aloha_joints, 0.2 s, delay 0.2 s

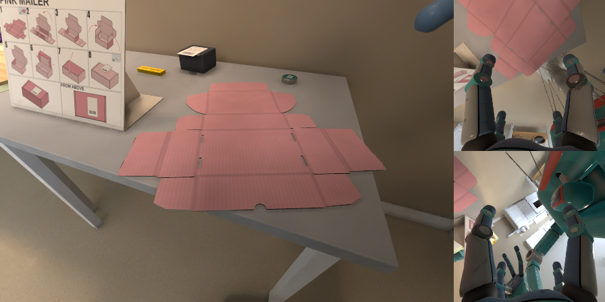R joints 65 75 -62 126 -24 48 100, 296 -104 1148, -33 88 -35, -20 29 94, 126, tips 0 -73 123, 72 0 123, 0 72 123, -72 0 123. L joints 99 32 -64 90 -78 101 -9, 418 34 1157, 0 0 -100, 0 -100 0, 126, tips 0 73 123, 73 0 123, 0 -73 123, -73 0 123. Torso joints 500. Base. Head 2 44. Camera 159 4 1098, 72 3 -69, 4 -100 0
[1.726, 0.551, -1.110, 1.576, -1.358, 1.765, -0.151, 1.00, 0.000, 0.073, 0.123, 0.073, 0.000, 0.123, 0.000, -0.073, 0.123, -0.073, 0.000, 0.123, 1.142, 1.312, -1.087, 2.196, -0.426, 0.840, 1.745, 1.00, 0.000, -0.073, 0.123, 0.072, 0.000, 0.123, 0.000, 0.072, 0.123, -0.072, 0.000, 0.123, 0.500, 0.000, 0.000, 0.000, 0.043, 0.760]

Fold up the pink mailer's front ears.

[1.719, 0.550, -1.115, 1.582, -1.363, 1.759, -0.149, 1.00, 0.000, 0.073, 0.123, 0.073, 0.000, 0.123, 0.000, -0.073, 0.123, -0.073, 0.000, 0.123, 1.208, 1.278, -1.137, 2.207, -0.846, 1.029, 2.083, 1.00, 0.000, -0.073, 0.123, 0.072, 0.000, 0.123, 0.000, 0.072, 0.123, -0.072, 0.000, 0.123, 0.503, 0.000, 0.000, 0.000, 0.043, 0.760]
